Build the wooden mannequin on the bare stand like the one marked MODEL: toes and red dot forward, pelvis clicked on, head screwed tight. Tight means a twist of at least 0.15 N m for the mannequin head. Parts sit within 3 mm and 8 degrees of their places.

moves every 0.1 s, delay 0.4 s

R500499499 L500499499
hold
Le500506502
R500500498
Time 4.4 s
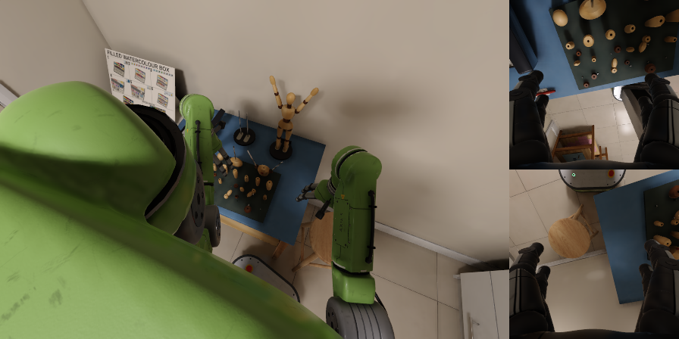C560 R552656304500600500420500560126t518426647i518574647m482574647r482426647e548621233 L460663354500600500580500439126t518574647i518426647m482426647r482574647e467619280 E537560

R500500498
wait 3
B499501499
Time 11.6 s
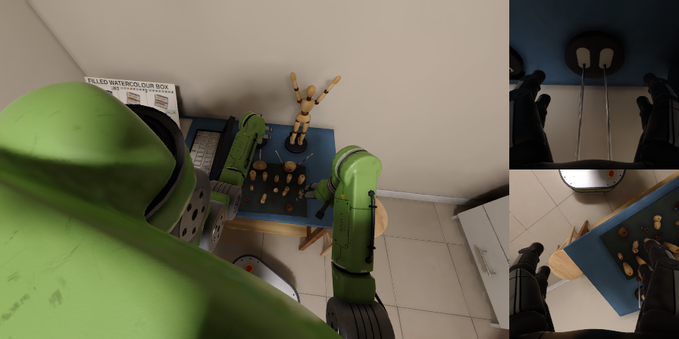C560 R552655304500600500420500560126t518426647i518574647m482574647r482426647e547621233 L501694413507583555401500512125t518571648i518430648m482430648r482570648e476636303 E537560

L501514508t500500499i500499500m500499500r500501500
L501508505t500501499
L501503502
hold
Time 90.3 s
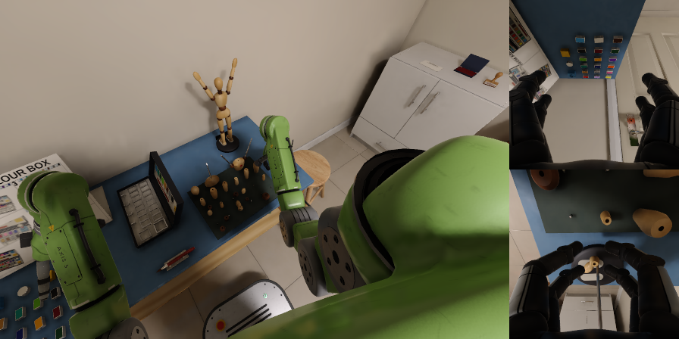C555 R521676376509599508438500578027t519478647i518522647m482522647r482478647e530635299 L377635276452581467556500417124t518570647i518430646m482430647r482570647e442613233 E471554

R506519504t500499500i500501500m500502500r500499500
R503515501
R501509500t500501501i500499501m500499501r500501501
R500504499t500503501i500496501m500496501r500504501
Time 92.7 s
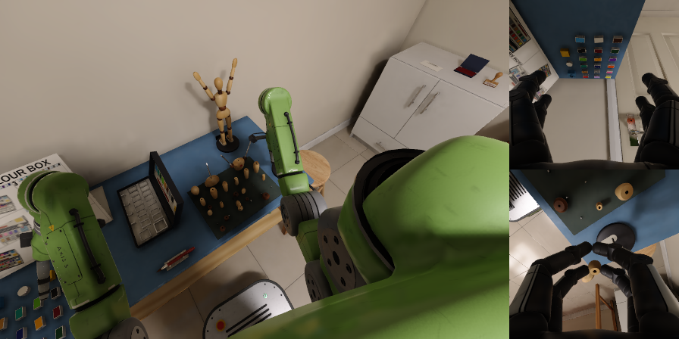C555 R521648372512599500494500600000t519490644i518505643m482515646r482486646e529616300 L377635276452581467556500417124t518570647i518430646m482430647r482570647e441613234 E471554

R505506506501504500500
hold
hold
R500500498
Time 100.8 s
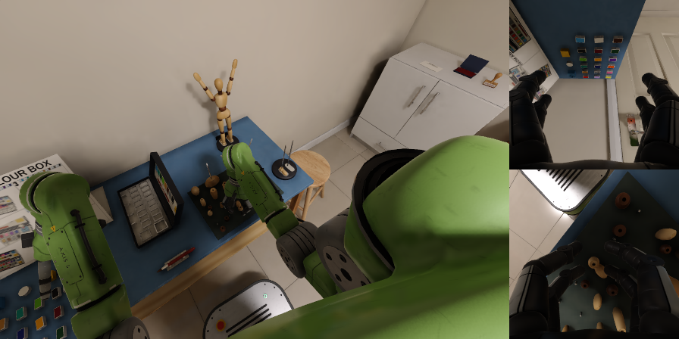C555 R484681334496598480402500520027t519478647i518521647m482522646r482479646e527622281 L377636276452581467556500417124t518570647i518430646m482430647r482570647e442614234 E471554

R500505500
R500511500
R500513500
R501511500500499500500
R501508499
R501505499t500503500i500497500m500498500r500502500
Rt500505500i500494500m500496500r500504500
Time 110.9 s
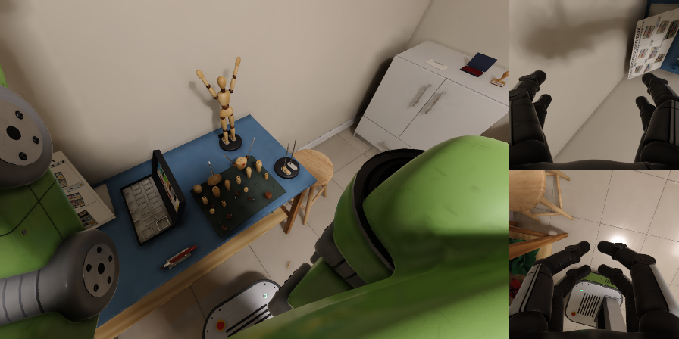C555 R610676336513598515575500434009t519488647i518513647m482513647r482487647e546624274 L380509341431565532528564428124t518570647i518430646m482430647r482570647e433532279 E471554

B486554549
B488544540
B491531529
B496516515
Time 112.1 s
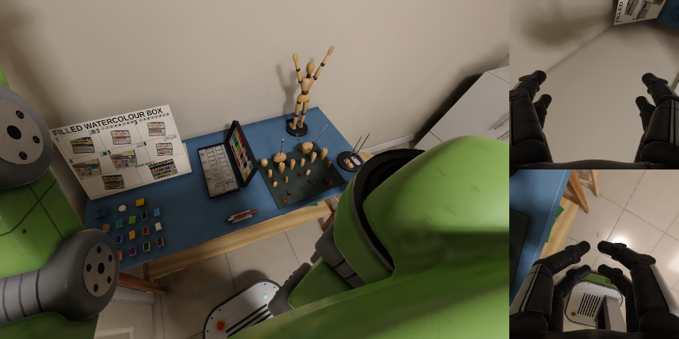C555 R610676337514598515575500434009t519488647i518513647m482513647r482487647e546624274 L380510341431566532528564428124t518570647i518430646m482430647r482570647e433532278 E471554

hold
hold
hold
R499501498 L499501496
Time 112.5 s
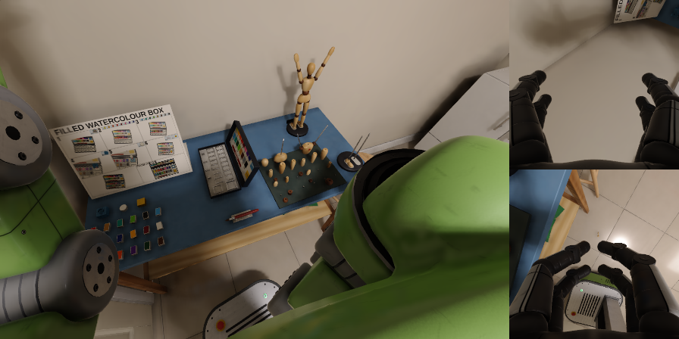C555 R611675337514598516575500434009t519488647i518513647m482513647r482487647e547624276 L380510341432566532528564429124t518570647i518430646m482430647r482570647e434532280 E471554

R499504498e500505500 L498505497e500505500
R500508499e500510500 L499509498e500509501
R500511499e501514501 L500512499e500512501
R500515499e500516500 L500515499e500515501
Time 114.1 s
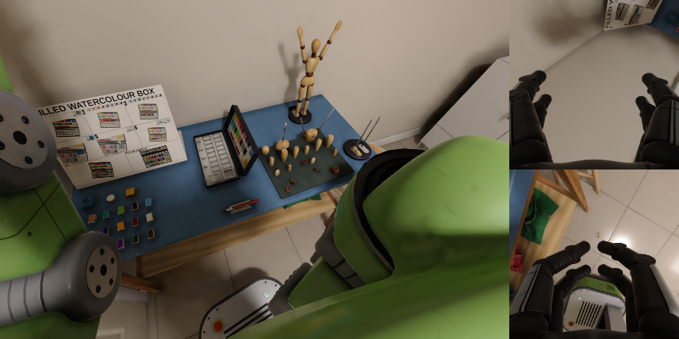C555 R611677337514598515575500434009t519488647i518513647m482513647r482487647e547623275 L380511341432566532528564428124t518570647i518430646m482430647r482570647e434533279 E471554

R500522499e500522500 L500522498e500522501
R500521499e500522500 L499521498e500522500
R500520499e500522500 L499521498e500521500
R500519499e500521500 L499519498e500520500
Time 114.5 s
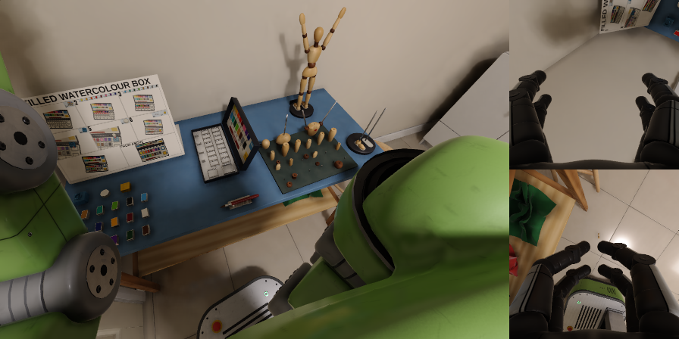C555 R611677337514598515575500434009t519488647i518513647m482513647r482487647e547623275 L380511341432566532528564428124t518570647i518430646m482430647r482570647e434533279 E471554

R499520499e500521500 L500520498e500521501
R499520499e500521500 L500520498e500521501
R500520499e500521500 L500521498e500521500
R500520499e500521500 L499520498e500521500
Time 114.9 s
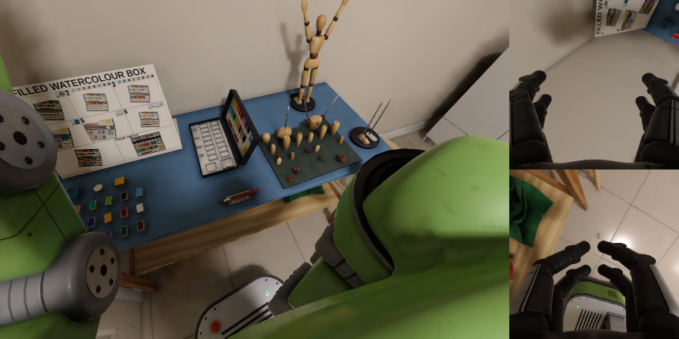C555 R611677337514598515575500434009t519488647i518513647m482513647r482487647e547623275 L380511341432566532528564428124t518570647i518430646m482430647r482570647e434533279 E471554

R500520499e500521500 L499521498e500521501
R500520499e500521500 L499520498e500521501
R500519499e500520500 L500520498e500520500
R500519499e500520500 L500520498e500520500
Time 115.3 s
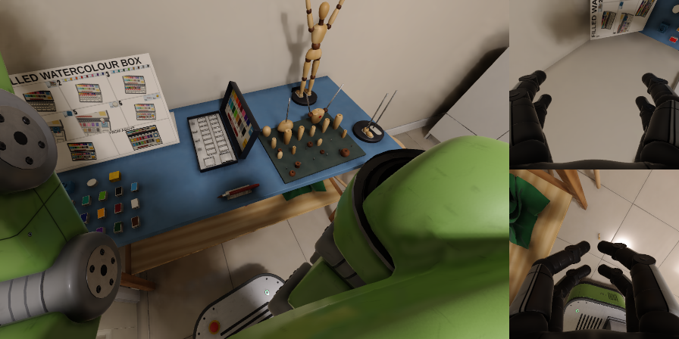C555 R611677337514598515575500434009t519488647i518513647m482513647r482487647e547623275 L380511341432566532528564428124t518570647i518430646m482430647r482570647e434533279 E471554

R499519499e500521500 L500520499e500520500
R499520499e500521500 L500519499e500520501
R500520500e500520500 L500519498e500520501
R500519500e500519500 L499519498e500520500
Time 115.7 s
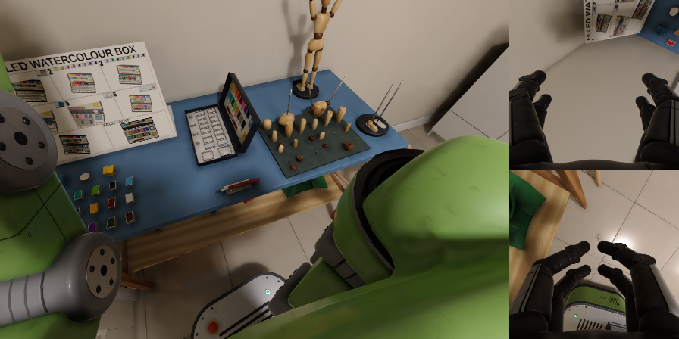C555 R611677337514598515575500434009t519488647i518513647m482513647r482487647e547623275 L380511341432566532528564428124t518570647i518430646m482430647r482570647e434533279 E471554

R500518499e500519500 L499519498e499519500
R500518499e500519500 L499519498e500519500
R500517499e500519500 L500518498e500519501
R500518499e500520500 L500519499e500520501
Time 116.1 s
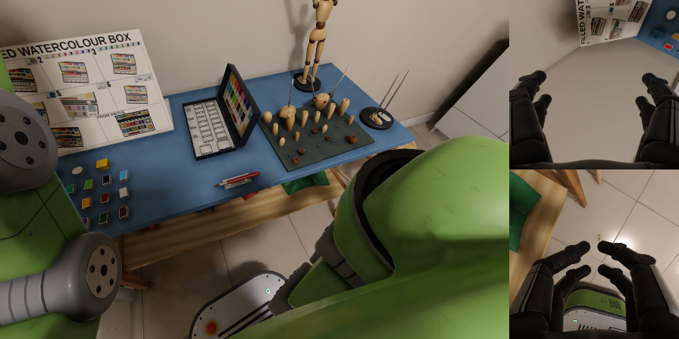C555 R611677337514598515575500434009t519488647i518513647m482513647r482487647e547623275 L380511341432566532528564428124t518570647i518430646m482430647r482570647e434533280 E471554

R500519499e500520500 L500519499e500520500
R499520499e500520500 L499520498e500520500
R499519500e500520500 L499519498e500519500
R500518499e500520500 L499518498e500519500
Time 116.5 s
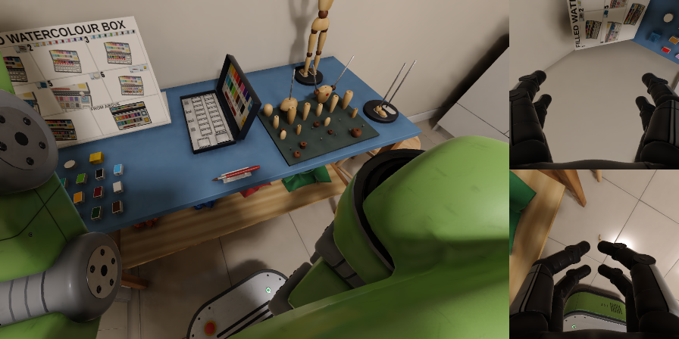C555 R611677337514598515575500434009t519488647i518513647m482513647r482487647e547623275 L380511341432566532528564428124t518570647i518430646m482430647r482570647e434533280 E471554

R500518499e500519500 L500518498e500519501
R500518499e500518500 L500518498e500519501
R500517500e500518500 L500518499e500518500
R500518500e500518500 L500518499e500518500
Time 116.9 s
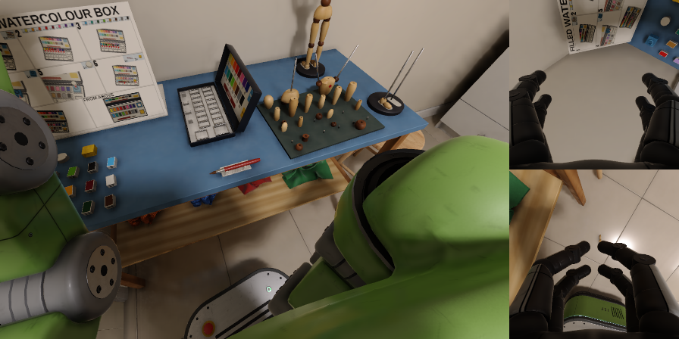C555 R611677337514598515575500434009t519488647i518513647m482513647r482487647e547623275 L380511341432566532528564428124t518570647i518430646m482430647r482570647e434533280 E471554

R500517499e500518500 L500518499e500518500
R499517499e500518500 L499517498e500517501
R500514499e500517500 L499514498e499515500
R500511499e501515501 L499511498e500512500
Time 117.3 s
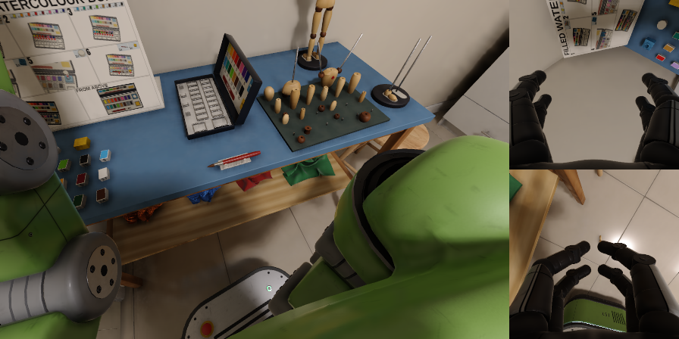C555 R611677337514598515575500434009t519488647i518513647m482513647r482487647e547624275 L380512341432566532528564428124t518570647i518430646m482430647r482570647e434533280 E471554

R500507499e501512501 L500507499e500508500
Re501507501 L500504499e500505500
hold
hold
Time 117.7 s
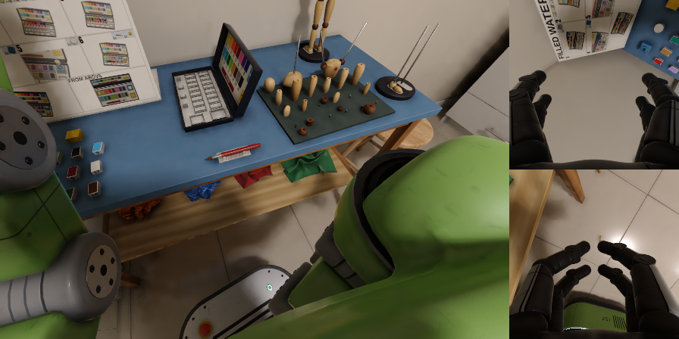C555 R611677337514598515575500434009t519488647i518513647m482513647r482487647e547624275 L380511341432566532528564428124t518570647i518430646m482430647r482570647e434533280 E471554

R500500500
hold
hold
R500501499e500501500 L499501498e500503500
R500505499e500505500 L499505498e500507500
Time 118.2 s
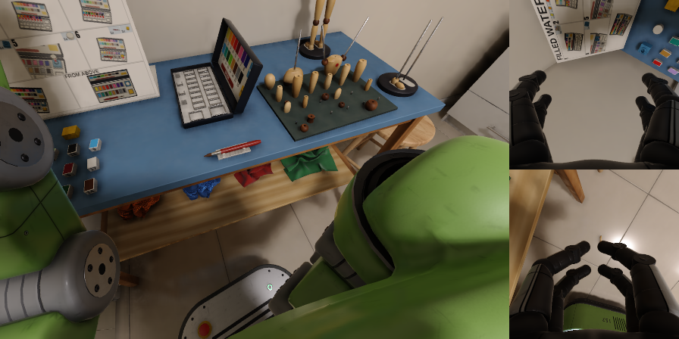C555 R611676337514598515575500434009t519488647i518513647m482513647r482487647e547625275 L380510341432566532528564428124t518570647i518430646m482430647r482570647e434533280 E471554

R499511499e500510500 L500511498e500513500
R499517500e499514500 L500518499e500518501
R500519500e500516500 L500520499e500520501
R500518499e500517500 L499519499e500519500
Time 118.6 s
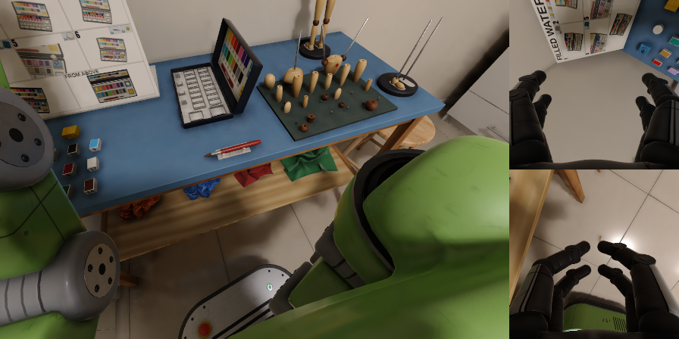C555 R611676337514598515575500434009t519488647i518513647m482513647r482487647e547625275 L380510341432566532528564428124t518570647i518430646m482430647r482570647e434533280 E471554

R500516499e500517500 L500516498e500516500
R500515499e500517500 L500515498e500516500
R500516499e500517500 L500516498e500517501
R500517499e500517500 L499517499e499517501
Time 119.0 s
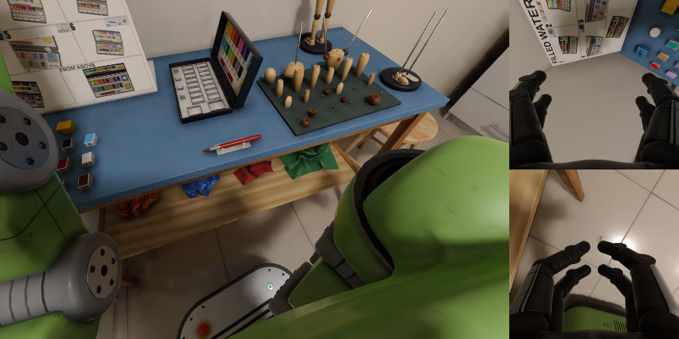C555 R611677337514598515575500434009t519488647i518513647m482513647r482487647e547625275 L380512341432566532528564428124t518570647i518430646m482430647r482570647e434534280 E471554

R500516500e500517500 L499516499e500516500
R500516500e500517500 L500516499e500517500
R500515500e500517500 L500515498e500516500
R499516499e500517500 L500517498e500518501
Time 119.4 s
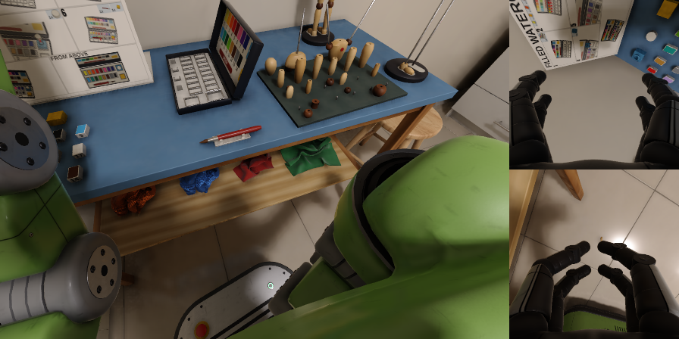C555 R611677337514598515575500434009t519488647i518513647m482513647r482487647e547625275 L380512341432566532528564428124t518570647i518430646m482430647r482570647e434534280 E471554

R500515499e500517500 L499516499e500517500
R500517499e500517500 L499517499e500517500
R500516500e500516500 L500516499e500516500
R500515500e500516500 L500515498e500516501
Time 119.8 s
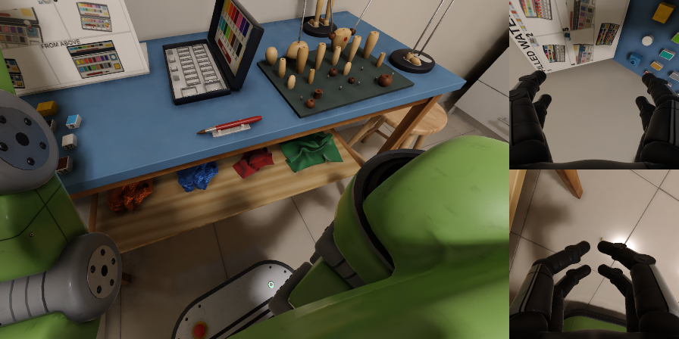C555 R611677337514598515575500434009t519488647i518513647m482513647r482487647e547625275 L380512341432566532528564428124t518570647i518430646m482430647r482570647e434534280 E471554

R500514500e500516500 L500515498e500516501
R500516499e500516500 L499516498e500517500
R500515499e500516500 L499516499e500516500
R500515500e500516500 L500515499e500515500
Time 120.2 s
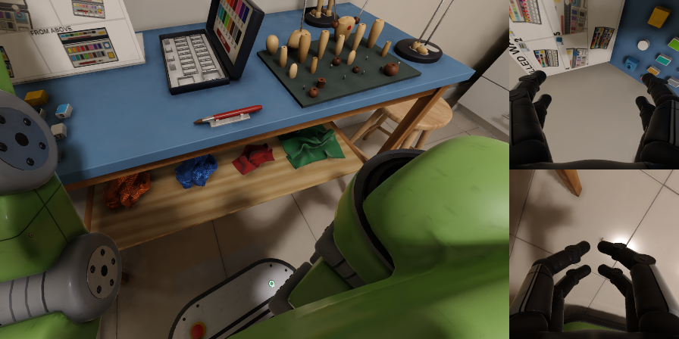C555 R611677337514598515575500434009t519488647i518513647m482513647r482487647e547625275 L380512341432566532528564428124t518570647i518430646m482430647r482570647e434534280 E471554

R500515500e500516500 L500515499e500516501
R499515500e500516500 L500515499e500516501
R500514499e500516500 L499516499e500516500
R500514499e500516500 L500515499e500515500
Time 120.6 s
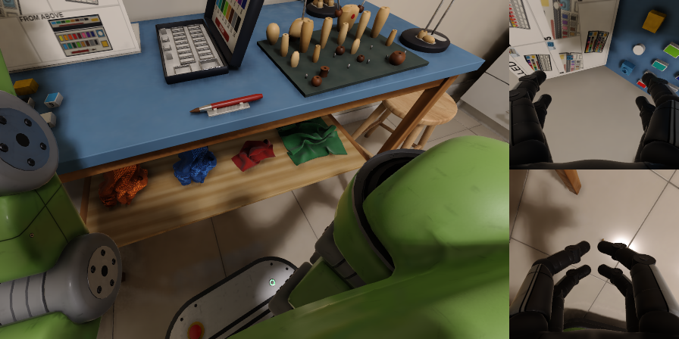C555 R611677337514598515575500434009t519488647i518513647m482513647r482487647e547625275 L380512341432566532528564428124t518570647i518430646m482430647r482570647e434535280 E471554

R500512500e501515501 L500512498e500513500
Re501512501 Le500508500
R500501500
L499500499
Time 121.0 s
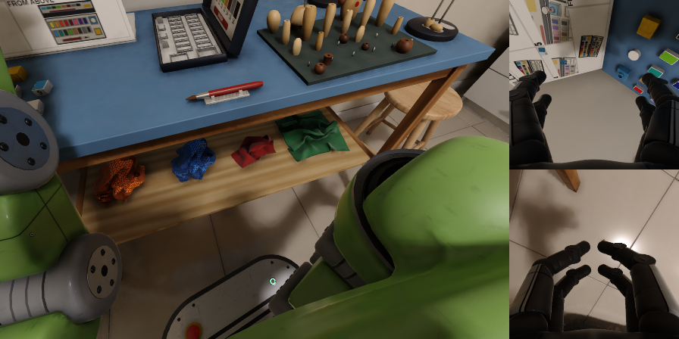C555 R611677337514598515575500434009t519488647i518513647m482513647r482487647e547625275 L380512341432566532528564428124t518570647i518430646m482430647r482570647e434534280 E471554

hold
hold
hold
E488503
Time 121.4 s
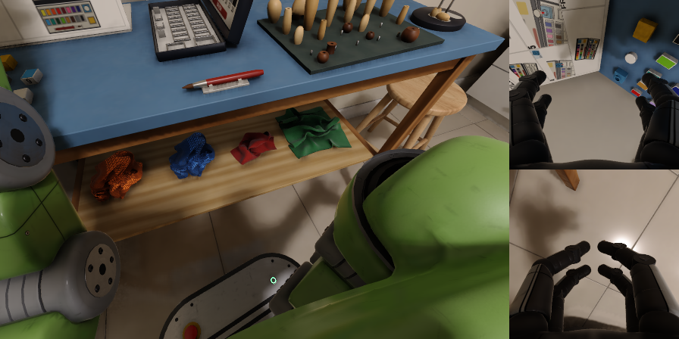C555 R611676337514598515575500434009t519488647i518513647m482513647r482487647e547625275 L380510341432566532528564428124t518570647i518430646m482430647r482570647e434533280 E471554

E463509
E428518
E396525
E374531
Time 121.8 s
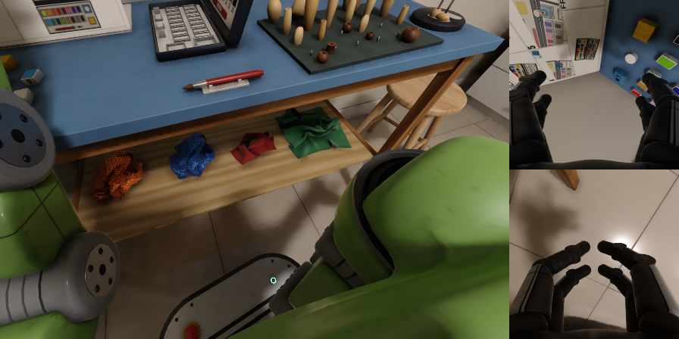C555 R611676337514598515575500434009t519488647i518513647m482513647r482487647e547625275 L380511341432566532528564428124t518570647i518430646m482430647r482570647e434533280 E471554

E369532
E380529
E409522
E445513
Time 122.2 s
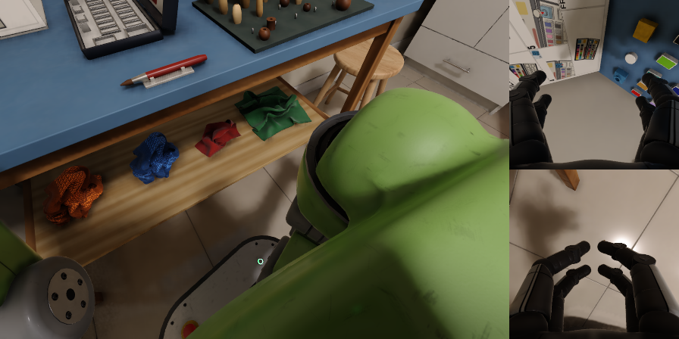C559 R575675366509598519591500459009t519488647i518513647m482513647r482487647e532624288 L353509303425566511548564440124t518570647i518430646m482430647r482570647e422532260 E454559

hold
hold
hold
hold
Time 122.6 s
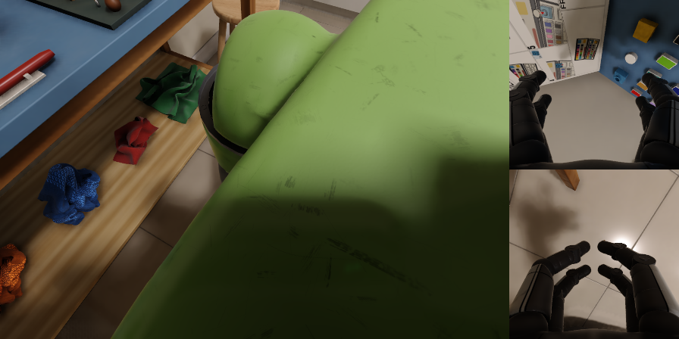C566 R505673388499598521600500505009t519488647i518513647m482513647r482487647e502622299 L337508230429566475570564468124t518570647i518430646m482430647r482570647e418530223 E427565

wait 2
R503506499499507500500t500496500i500504500m500504500r500496500
R507514499498515500500t500490500i500509500m500509500r500491500
R511524499497525500500t500485500i500514500m500514500r500486500
R514530498496532501500t500483500i500518500m500518500r500483500
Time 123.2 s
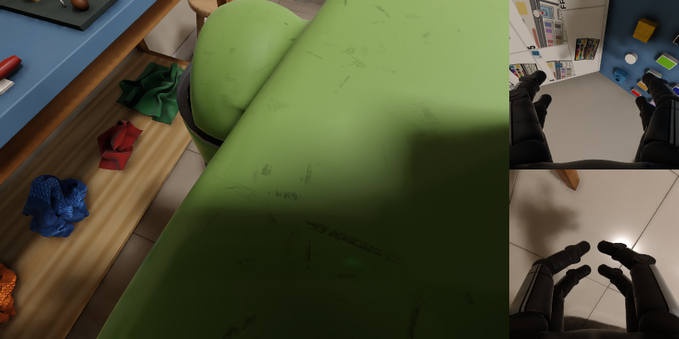C566 R496673389498598521599500511009t519488647i518513647m482513647r482487647e499622300 L338507221430566471572564472124t518570647i518430646m482430647r482570647e419530219 E423566

R515535497495537501500t500483500i500519500m500519500r500481500
R515537497495539502500t500485500i500517500m500517500r500483500
R514538497496540502500
R514539496496540503500
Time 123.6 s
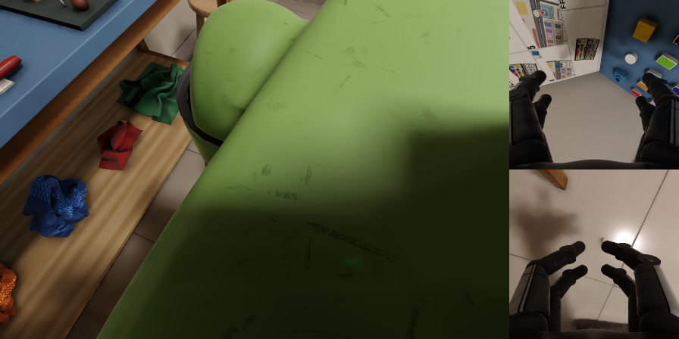C566 R499678388502598518600500491025t519479647i518520647m482520647r482480647e499623301 L338507221430566471572564472124t518570647i518430646m482430647r482570647e419530219 E423566

R513539496497540504500
R513538497498539505500
R510535498498536504500
R508532498499532504500
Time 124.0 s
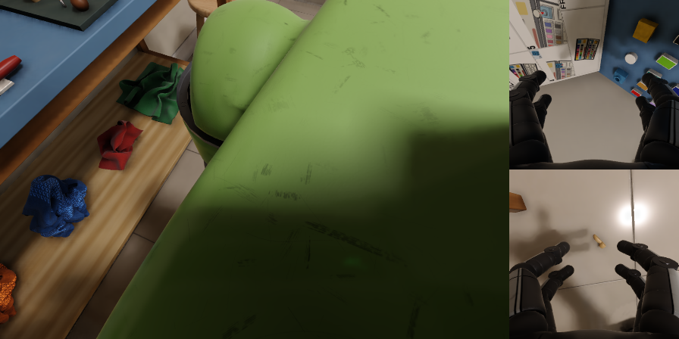C566 R505694387506599508581500441064t519460647i518539647m482539647r482461647e499627305 L338507221430566471572564472124t518570647i518430646m482430647r482570647e419530219 E423566

R504526498500522503500
R501519499501511501500
R500509500
hold
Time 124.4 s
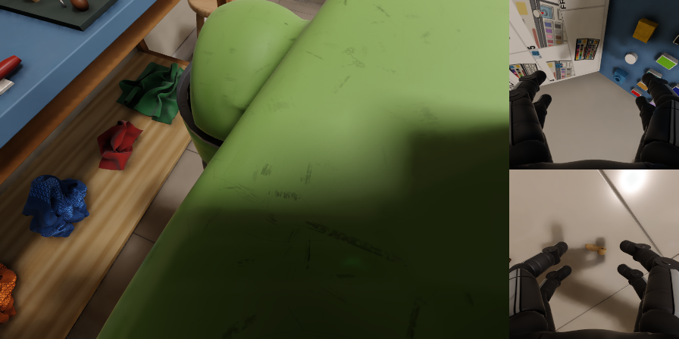C566 R510710385502600500538499408067t519459647i518541647m482542647r482459647e501631311 L338507221430566471572564472124t518570647i518430646m482430647r482570647e419530219 E423566

R500499500500500500500
hold
hold
R500502497501501496500i500499500m500499500r500501500
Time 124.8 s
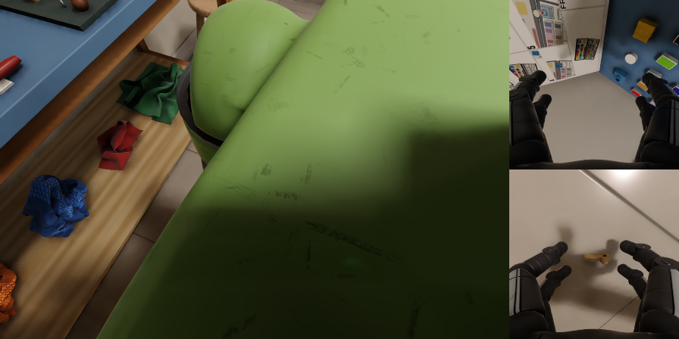C566 R511719385500600500518500402067t519459647i518542647m482542647r482459647e502632313 L337507221430566471572564472124t518570647i518430646m482430647r482570647e419530219 E423566

R500504495502501492500
R498504495502501487500
R497502498503501484500
R497502499503500482500
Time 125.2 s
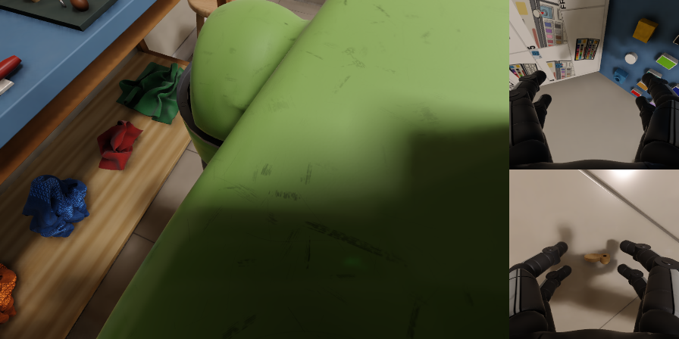C566 R511719385500600500518500402067t519459647i518542647m482542647r482459647e502632313 L337507221430566471572564472124t518570647i518430646m482430647r482570647e419530219 E423566

R497502499503500481500
R496502499503500481500
R496502499503500481500
R496502500503500482500
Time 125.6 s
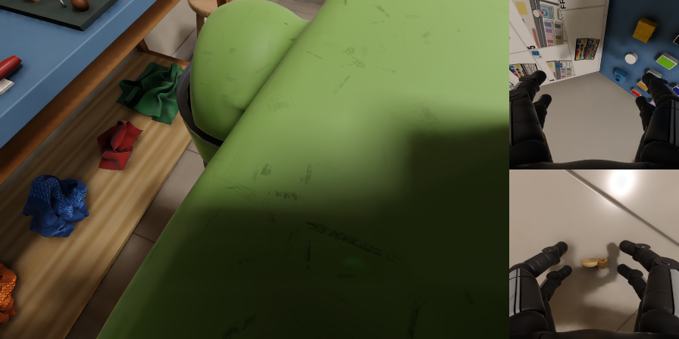C566 R511720384517599502516500401067t519459647i518541647m482541647r482459647e499633310 L337507221430566471572564472124t518570647i518430646m482430647r482570647e419530219 E423566

R496502500503500482500
R496502499503500482500
R496501499503499483500
R497500499503499487500
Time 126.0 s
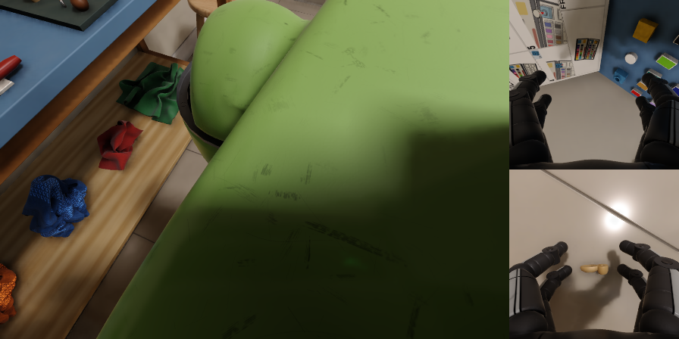C566 R510721383542590506516499401066t519459647i518541647m482541647r482459647e495634310 L338507221430566471572564472124t518570647i518430646m482430647r482570647e419530219 E423566

R498500500502500491500
R499499500
hold
R500499499500500500500
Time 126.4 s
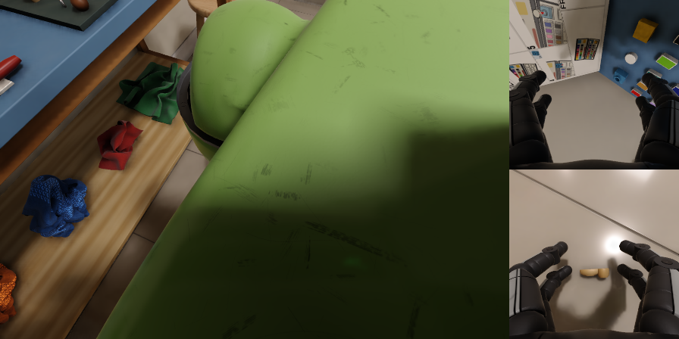C566 R509722383564577510516500401066t519459647i518541647m482541647r482459647e490634314 L338507221430566471572564472124t518570647i518430646m482430647r482570647e419530219 E423566

hold
hold
R500504499500498500500t500503500i500497500m500497500r500503500
R499509499500497500500t500502500
